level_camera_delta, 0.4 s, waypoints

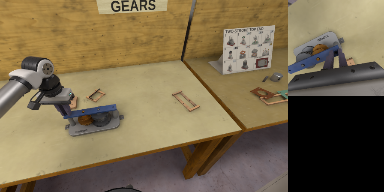R -339 452 379, 0 100 0, -100 0 -2, 15. Base. Camera 555, 0 68 73, 100 0 0

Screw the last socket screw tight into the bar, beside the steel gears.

R495480510500472500500 B499500500
